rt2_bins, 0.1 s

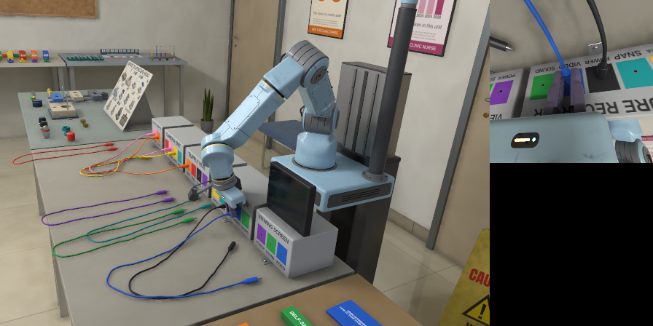R 501 180 58, -26 0 -97, 0 -100 0, 11. Base. Camera 1021 1115 630, -48 -80 -37, -87 49 7

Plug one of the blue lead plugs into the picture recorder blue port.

0 128 128 128 128 128 128 255 128 128 128
